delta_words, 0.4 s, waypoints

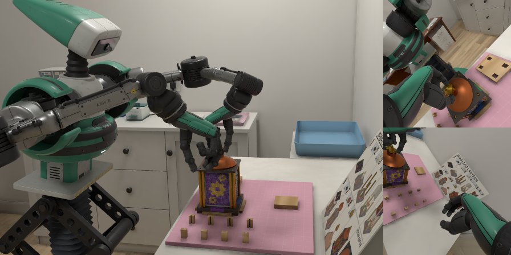R 6 324 973, 1 100 1, 96 -1 29, 16, tips 15 31 125, 24 62 125, 6 63 126, -10 40 66, -22 39 60. L 64 382 1306, 0 100 -1, 88 -1 -47, 16, tips 16 -25 125, 15 -67 125, 7 -45 63, -10 -42 56, -22 -42 51. Base. Camera 585, -1 24 97, 100 4 0

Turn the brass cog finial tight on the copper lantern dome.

R right 0 open 1t500500500m500500500r500500500l500500500 L up 1 near 1 ccw 30 open 11t499508500i500491500m500501505r500500503l500502502 B500500500
